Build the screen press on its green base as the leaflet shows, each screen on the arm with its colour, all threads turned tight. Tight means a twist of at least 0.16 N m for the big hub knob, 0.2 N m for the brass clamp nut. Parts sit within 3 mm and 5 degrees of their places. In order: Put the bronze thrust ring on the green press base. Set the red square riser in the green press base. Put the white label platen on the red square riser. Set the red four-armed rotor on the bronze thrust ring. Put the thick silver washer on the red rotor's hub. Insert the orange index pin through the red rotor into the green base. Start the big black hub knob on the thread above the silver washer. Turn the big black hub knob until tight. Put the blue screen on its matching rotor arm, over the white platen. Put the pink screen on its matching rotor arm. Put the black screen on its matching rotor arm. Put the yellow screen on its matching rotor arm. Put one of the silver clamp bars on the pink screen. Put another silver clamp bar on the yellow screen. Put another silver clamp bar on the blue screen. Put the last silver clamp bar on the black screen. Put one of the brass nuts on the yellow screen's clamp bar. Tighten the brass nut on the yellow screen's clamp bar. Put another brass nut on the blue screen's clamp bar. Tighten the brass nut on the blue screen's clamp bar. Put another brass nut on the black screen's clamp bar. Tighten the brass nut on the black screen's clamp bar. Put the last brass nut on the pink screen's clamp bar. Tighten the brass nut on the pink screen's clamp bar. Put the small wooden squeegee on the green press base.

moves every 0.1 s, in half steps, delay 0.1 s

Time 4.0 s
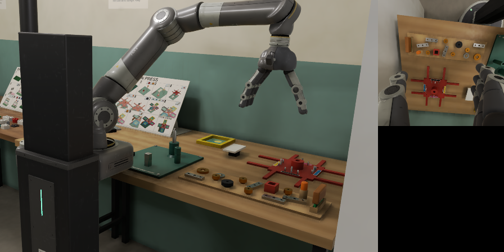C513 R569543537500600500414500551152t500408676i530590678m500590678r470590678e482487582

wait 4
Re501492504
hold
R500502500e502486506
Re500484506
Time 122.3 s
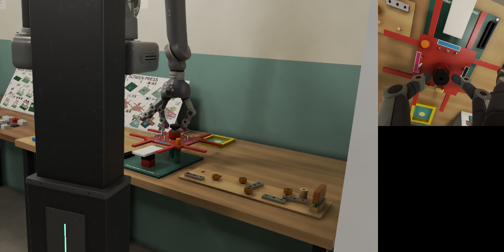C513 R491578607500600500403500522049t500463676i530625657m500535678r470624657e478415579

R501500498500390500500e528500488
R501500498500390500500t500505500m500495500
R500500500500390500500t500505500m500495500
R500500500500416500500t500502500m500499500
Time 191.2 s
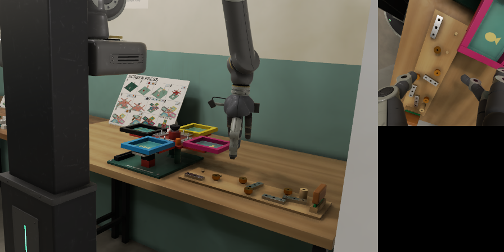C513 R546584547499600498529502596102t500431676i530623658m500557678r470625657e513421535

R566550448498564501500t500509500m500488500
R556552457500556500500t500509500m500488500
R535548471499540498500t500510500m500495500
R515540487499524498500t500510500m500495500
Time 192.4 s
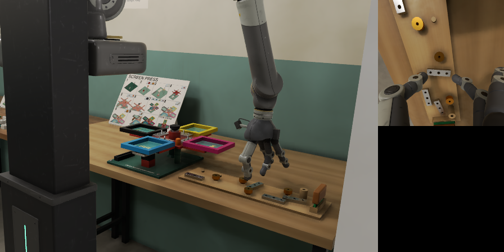C513 R560599536497600498573504568057t500457676i530622660m500538678r470624657e525438531

hold
R498516501
R498530501i500503497
R501530502r500502498
R502522501
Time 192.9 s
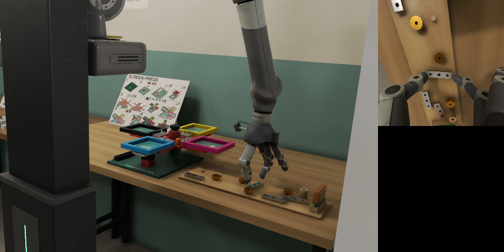C513 R560602536497600498573504568057t500458676i530622659m500539678r470623658e526441532

R500512500
Ri500504496
hold
Rt500504500i500503497m500496500r500502498
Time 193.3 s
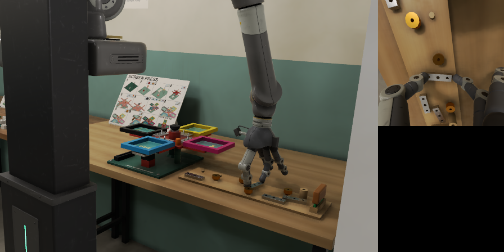C513 R560605536497600498573504568057t500459676i530622659m500539678r470623659e527444532

Rm500495500
Rt500505500
Ri500503497m500495500
Rt500505500m500501500
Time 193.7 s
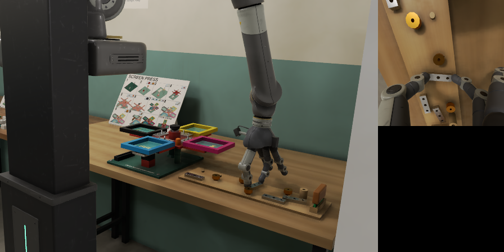C513 R560605536497600497573504568050t500462676i530622660m500535678r470622659e527444532

Rm500501500
Rt500502500m500496500
Rt500505499i500501499m500490498r500499500
Rt500505499i500498501m500489498r500497502
Ri500498502m500492498r500497502
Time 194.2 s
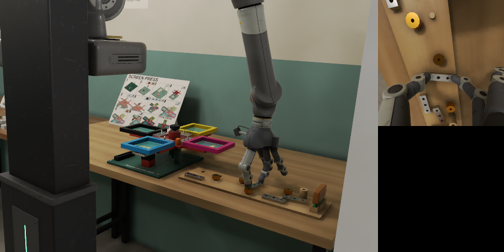C513 R560605536497600497573504568047t500463676i530620661m500533678r470619662e527444532

R500500500m500492499
Rt500506499i500501499m500492499r500502498
R500498500t500507498i500499500m500491498r500503498
R500498500
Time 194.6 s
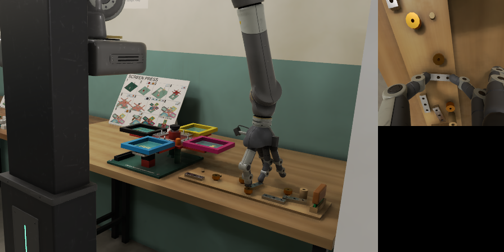C513 R560605536498600498573503568044t500463676i530615665m500530677r470612667e527443532

R500496500t500508498i500499500m500490497r500502498
R500490500t500509498m500488497r500499501
R500484500t500510498i500502498m500487497r500498502
R500478500i500503498m500486496r500495504
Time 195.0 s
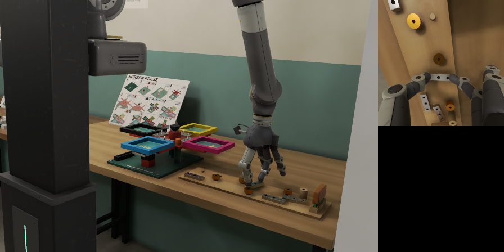C513 R560603536497600498573504568044t500464676i530608670m500531678r470614666e527443532

R502474499t500511498i500503498m500484496r500496502
R500482500t500511497i500502498m500483495r500497502
Ri500501499r500498501
Ri500501499r500494503
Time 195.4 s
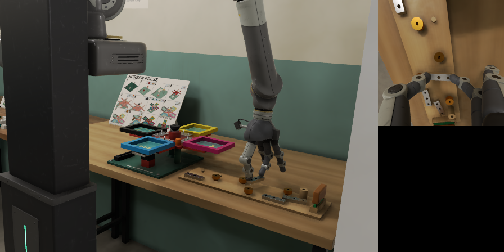C513 R560599536498600498573503568044t500464676i530606672m500531678r470609669e525439531

hold
R500494500r500495503
R500466500500498500500r500494503
R497436503500496500500
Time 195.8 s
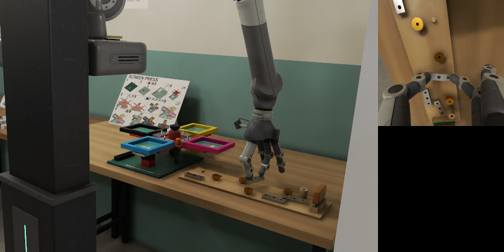C513 R560598536497600498573504568044t500464676i530603673m500531678r470603673e525438531

R485420519500496500500
R469422536500494500500r500496501
R454444555500492500500
R440466567500492500500
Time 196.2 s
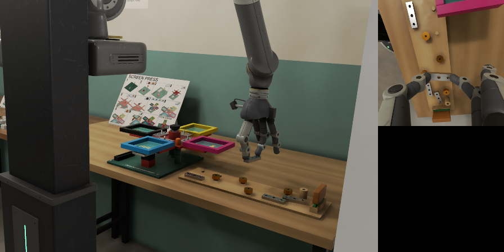C513 R556582542498600498570502571044t500464676i530603673m500531678r470596676e517425532

R436482575500494500500
R434488575500494500500e452484556
R434490575500494500500
R435490577500492500500
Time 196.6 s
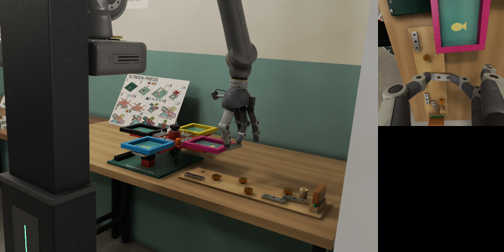C513 R541578558499600498566502575044t500464676i530603673m500531678r470595676e506418542

R434488575500492500500
R434488575502494499500
R434490575502494499500
R434490575500492500500
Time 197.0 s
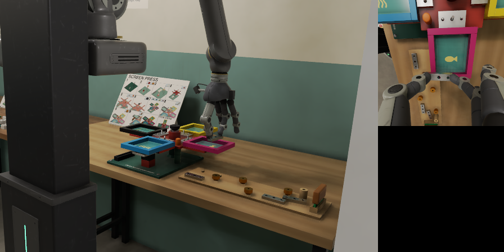C513 R526575575500600499562501578044t500464676i530603673m500531678r470595676e495416553

R435490577501492502500
R434490575502492499500
R438496572502494499500
R440504567502494499500
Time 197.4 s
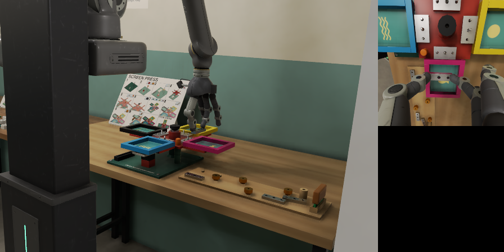C513 R512573591500600500558500582044t500464676i530603673m500531678r470595676e482415561

R460520547
R482530524500496500500
R496520507
R498506501
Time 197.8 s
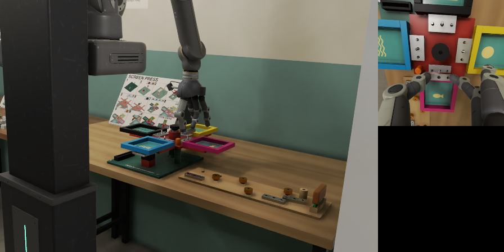C513 R504578600500600499555501584044t500464676i530603673m500531678r470595676e476419568

hold
hold
hold
R500502500502502499500
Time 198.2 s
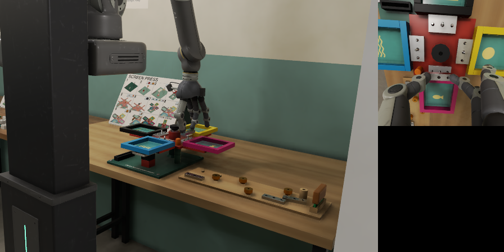C513 R504578600500600500555500584044t500464676i530603673m500531678r470595676e476420568

R500506500
R500510500
R500510500
R500510500
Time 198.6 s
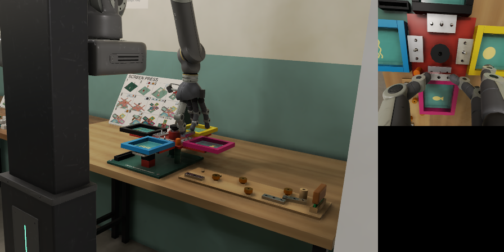C513 R504580600500600501556499583044t500464676i530603673m500531678r470595676e477421569

R500510500
R500510500
R500510500
R500510500
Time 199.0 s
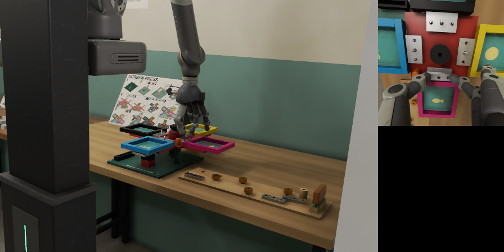C513 R504582600500600500556499583044t500464676i530603673m500531678r470595676e478422570

R500510500
R499510498
R499506498
hold
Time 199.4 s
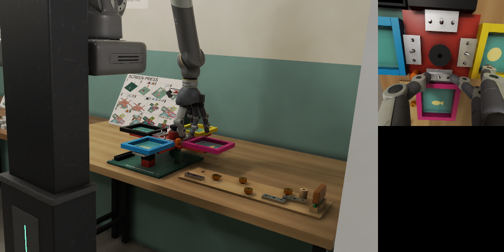C513 R504584600500600501556499583044t500464675i530603673m500531678r470595676e479424570

hold
R500500500
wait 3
Rr500500501
Rt500508498i500510493m500488496r500505498
Rt500501500i500517488m500498499r500515492
Rt500496500i500515490m500506500r500522486
Rt500494500i500517486m500508500r500524484
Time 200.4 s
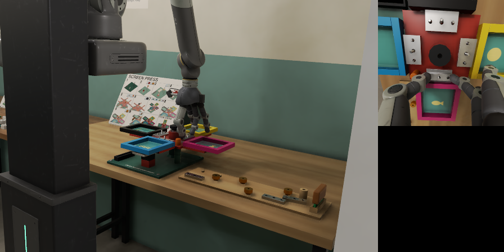C513 R504584600500600500556500583044t500464675i530609670m500531678r470601673e478424570

Rt500493501i500510492m500508501
hold
Rt500496501m500501500
R500498500
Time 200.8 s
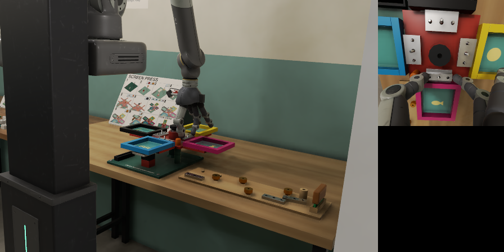C513 R504584600500600501556499583057t500459676i530625657m500539678r470623658e478424570

R500476494500508500500i500502498r500502498
R502448485500518500500
R506454455500538500500t500501500
R511480418499560502500
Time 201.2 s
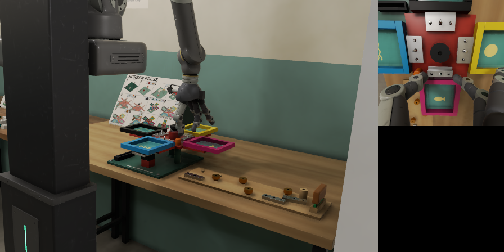C513 R504579599500600501561499579059t500457676i530623659m500539678r470623659e477419568

R516502397499572502500
R517510395499572502500
R515512394499572502500
R514512396499572502500
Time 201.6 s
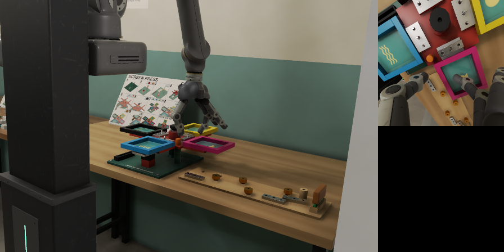C513 R507577578499600500592501539058t500458676i530623659m500539678r470623659e482414561

R514522398499570502500
R513534402501570502500
R511556424501570502500
R508578448501568502500
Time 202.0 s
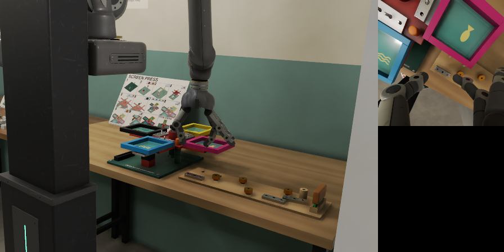C513 R511582556498600501599502485058t500458676i530623659m500539678r470623659e499415548

R503578474501554502500
R500560494501534502500
R500534500502518499500
R498512501
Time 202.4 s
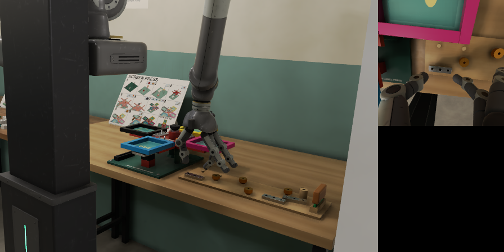C513 R512598549497600502584504447058t500458676i530623659m500539678r470623659e518430538

hold
hold
R503514503
R505528503498498501500
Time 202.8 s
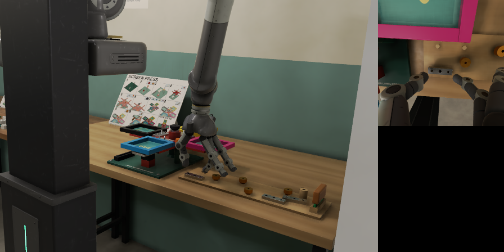C513 R512599549497600502583504444058t500458676i530623659m500539678r470623659e520432536

R502528501
R501520502
R500510500
hold
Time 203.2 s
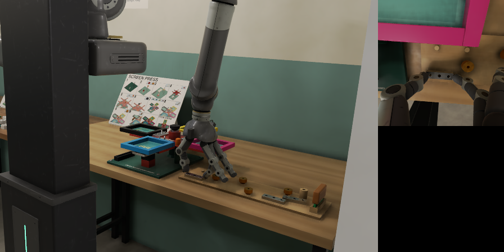C513 R512605550497600501583504445058t500458676i530623659m500539678r470623659e522438538

Rt500501499
Rt500505499i500502498m500496500r500502498
Rt500506500m500495500
Rm500495500
